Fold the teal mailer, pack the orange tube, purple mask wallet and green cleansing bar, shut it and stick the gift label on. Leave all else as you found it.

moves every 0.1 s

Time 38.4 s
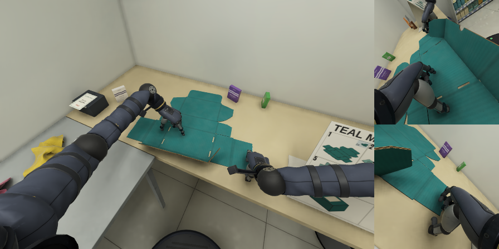C549 R561652321503599510524489596029t516517607i516577607m506544574r490540566l478539560e623569274 L483649368500600495404501528066t516510623i515401626m506456574r490460566l479461560e429598310 E506549

R502501508
R502501510
R502501511
R502501509
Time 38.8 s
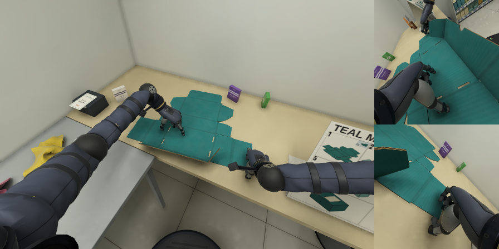C549 R562652323503599510524489596029t516517607i516577607m506544574r490540566l478539560e623569275 L483649368500600495404501528067t516510623i515401625m506456574r490460566l479461560e429598310 E506549

Li502507502
Li502508502
hold
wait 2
R500498503t499501500
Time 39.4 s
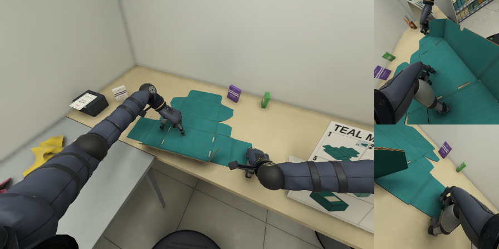C549 R562652325503599510524489596029t516516607i516577607m506544574r490540566l478539560e623569275 L483649368500600495404501528067t516510623i515401626m506456574r490460566l479461560e429598310 E506549

R500495503
R500492503
R499491504500500500500
R499489504501500500500t499502499
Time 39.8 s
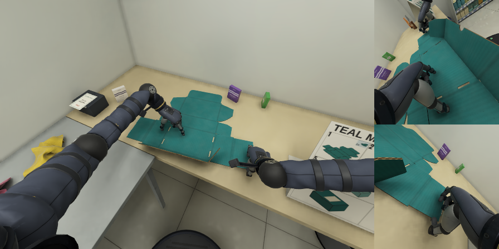C549 R562649325503599510524489596030t516516607i516577607m506544574r490540566l478539560e624567274 L483649368500600495404501528067t516510623i515401626m506456574r490460566l479461560e429598310 E506549

R499487504502500499500
R498485505502500499500e502491501
R496483506502500499500
R494481506503499499500
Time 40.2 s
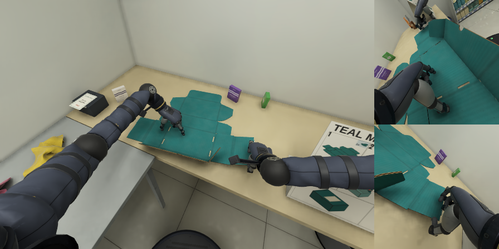C549 R561641326504599514524485596029t515517607i516577607m506544574r490540566l478539560e624565274 L483649368500600495404501528067t516510623i515401626m506456574r490460566l479461560e429598310 E506549

R492479506503498499500
R490477507503496500500t501501498
R488476508503495500500e499487504
R485476509503495499500
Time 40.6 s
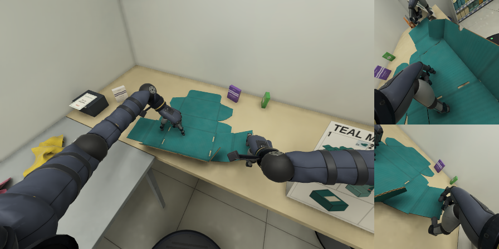C549 R556631328504598519518480596028t516517606i516577607m506544574r490540566l478539560e624561275 L483649368500600495404501528067t516510623i515401625m506456574r490460566l479461560e429598310 E506549

R482477509503495499500
R479478509504494499500 L496517496499500502500
R478479510504494500500 L496517496501501501500
R477482509502494500500t500499500 L496517496502501501500
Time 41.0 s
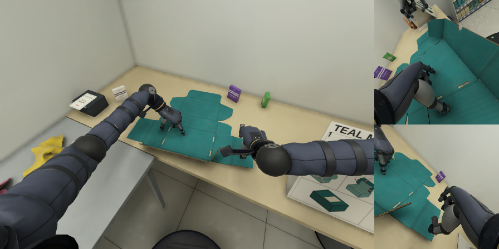C549 R548621331503597525510475596027t516519606i516577607m506544574r490540566l478539560e621558279 L483649367500600497404501528067t517510623i515401625m506456574r490460566l479461560e428598309 E506549

R476483509501494500500t500498501e487490516 L496517495503500501500i503507502
R477487509500495500500e487490516 L496517495504500500500i504508502
R481491507500496500500e488494513 L496517496504500500500
R490498496500499500500 L496517496504500500500i504507502
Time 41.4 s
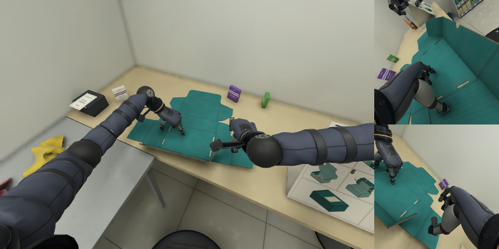C549 R539616333501597526504474597029t516517607i516577607m506544574r490540566l478539560e616554286 L483648367503600505404501528066t516510623i515401626m506456574r490460566l479461560e424601307 E506549

R499503486t501505499i501496500 L496517495504501500500
R505504484501499500500t501506499 L496518495504501500500
R507503489501497500500i501495501 L496518496504500500500
R509499499502492501500t500501500i500499500 L496518496504500500500i504506501
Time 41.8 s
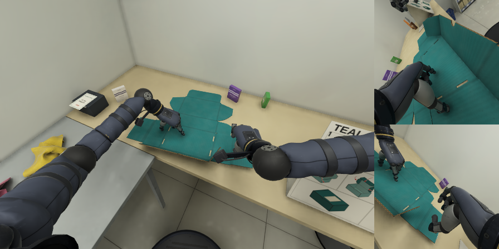C549 R541616327501596527502473596022t517522606i517573607m506544574r490540566l478539560e618556284 L483648367505599513404501528066t516510623i515401626m506456574r490460566l479461560e420603304 E506549

R511495509504487502500t500507498i501492497m500500498r500500498l501500498 L497518496504501500500
R513493513505484502500t500499500i500498499m500500501r501500500l501500500e525491464 L497518496504501500500i505506501
R514493514505483501500t500506499i501491498m500500499r500500498l500500498 L496518496504500500500i505506502
R514492515505482501500t500497501i499503502m500500501r500500501l500500501 L496518497504500500500
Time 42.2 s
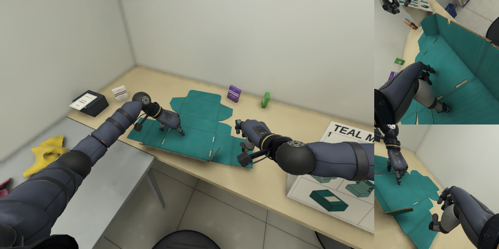C549 R546614331492594533482466592017t517524605i517568606m506543574r490540565l479539559e628553269 L483649367507597521404501527067t516510623i515401625m506456574r490460566l479461560e417606300 E506549

R513493515505482502500 L497518497503501500500i505507502
R513494515504482502500t500497501 L497518497502501500500i505508502
R513496517504482501500 L497518498501501501500
R512501520502482500500 L497518498500501501500
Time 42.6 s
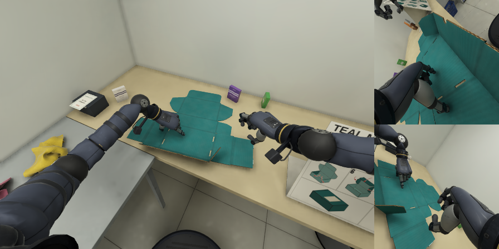C549 R552611337481591536456459580019t517523606i517571608m506543574r490540566l479539560e633551257 L483649367509596528404501528066t516510623i515401625m506456574r490460566l479461560e415607298 E506549

R510507523499482498500
R508513527496483496500 Li506508502
R506517530495484494500
R505520531494485493500
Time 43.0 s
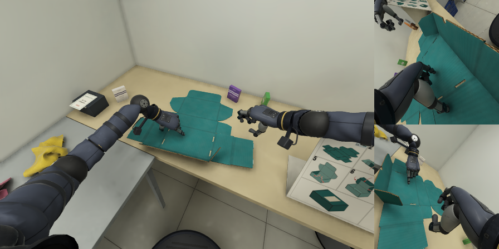C549 R556616348479594526435467568020t517523606i517571608m506543574r490540566l479539560e627539267 L483649367509595528404501527067t516510623i515401625m506456574r490460566l479461560e414607298 E506549

R504521530493487492500e465475544
R504523529492487491500e468492539
R505527529491486490500e467503539
R504528531492486491500e467514539 Li506508502
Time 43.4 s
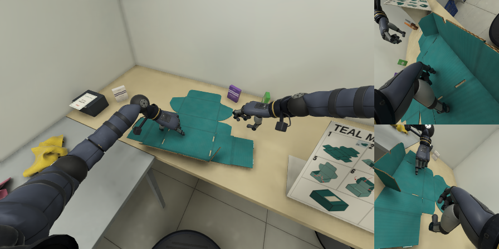C549 R558626359488599511418484555020t517523606i517571608m506544574r490540566l479539560e613532285 L483648367509595528404501527067t516510623i515401625m506456574r490460566l479461560e414607298 E506549

R501530531492486492500e469525535
R495536527495487495500e477540527
R489542521498489499500e483552520 Li506508502
R488539513500492502500e490550510 Le502503499
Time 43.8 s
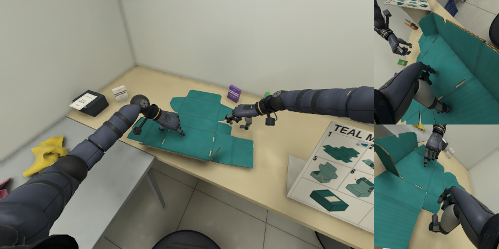C549 R556641368492600503409491540020t517523606i517571608m506544574r490540566l479539560e602549298 L483648367509595528404501527067t516510623i515401625m506456574r490460566l479461560e414607297 E506549

R489530508502495503500e496539502
R493517505
R497507503501500501500 Li506508502
hold
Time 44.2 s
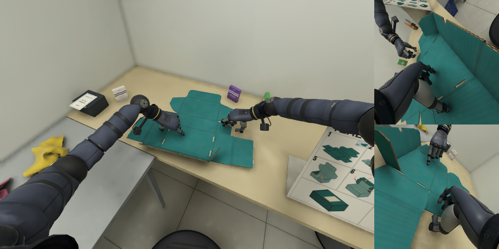C549 R553647369489599505408488537020t517523606i517571608m506544574r490540566l479539560e600560299 L483649367509595528404501527067t516510623i515401625m506456574r490460566l479461560e414607298 E506549

hold
Li507508502
hold
hold
hold
hold
hold
hold
hold
Li506508502
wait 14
Li505508502
Rt500499500i500501500
R498499502500502501500t499494500i499506500
R495495501502506501500
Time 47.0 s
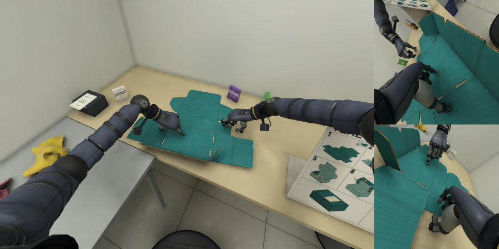C549 R553647369489599505408488538020t517522606i517572608m506544574r490540566l479539560e601559298 L483648367509595528404501527067t516510623i515401625m506456574r490460566l479461560e414607298 E506549

R491489500503512502500
R488485497505518503500
R488483493505522504500
R490483487505524505500
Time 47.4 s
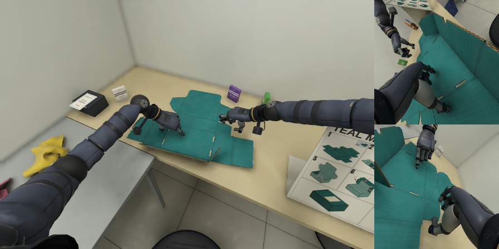C549 R548640367487598515421481558028t516517606i516577608m506544574r490540566l479539560e607551294 L483648367509595528404501527067t516510623i515401625m506456574r490460566l479461560e414607298 E506549

R493485483504525505500
R496488478503525505500
R499491473502525505500
R503495468501525504500e519504481
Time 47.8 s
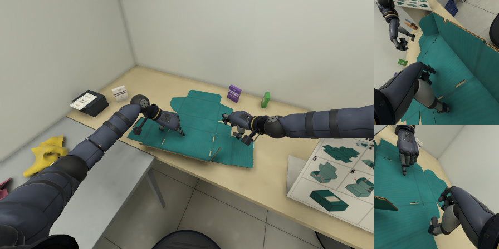C549 R546634359487596524446473579028t516517607i516577608m506544574r490540566l479539560e614545287 L483648367509595528404501527067t516510623i515401625m506456574r490460566l479461560e414607298 E506549

R507499464499524503500e522518477
R510504461497524503500e524528474
R514508460496525502500e519533475
R518513460495525501500
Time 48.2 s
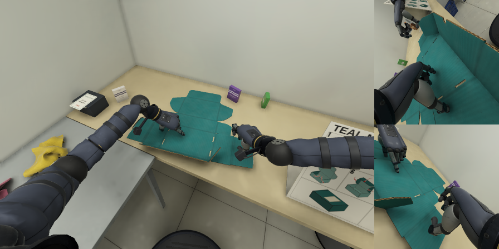C549 R551634339492596526484473595028t516517607i516577608m506544574r490540566l479539560e623555277 L483649367509595528404501527067t516510623i515401625m506456574r490460566l479461560e414607298 E506549

R520519462493524500500
R521523467492522499500
R518523475492518498500e501519494
R513520484493514497500e500518497
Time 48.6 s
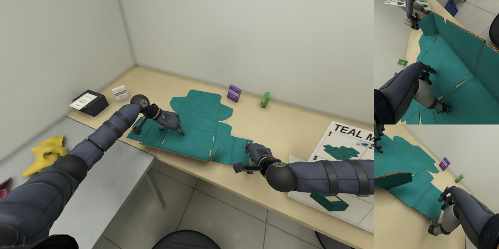C549 R559641325499598519513481597028t516517607i516577608m506544574r490540566l479539560e626563272 L483648367509595528404501527067t516510623i515401625m506456574r490460566l479461560e414607298 E506549

R508513493496508498500e497510501
R503506499498503499500
R500502503
hold
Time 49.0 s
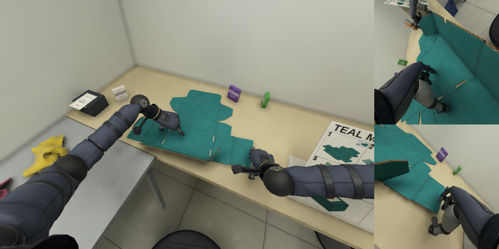C549 R562645321503599514523486596028t516517607i516577608m506544574r490540566l479539560e625566272 L483648367509595528404501527067t516510623i515401625m506456574r490460566l479461560e414607298 E506549

hold
hold
hold
hold
hold
hold
hold
Li506508502
R500501502
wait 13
R500507504
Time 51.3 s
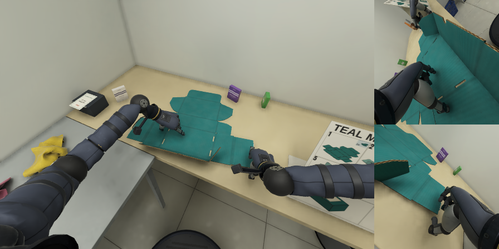C549 R562646321503599514522486596028t516517607i516577608m506544574r490540566l479539560e625566272 L483648367509595528404501527067t516510623i515401625m506456574r490460566l479461560e414607298 E506549

R500513506
R501515506
R501514506
R500509504
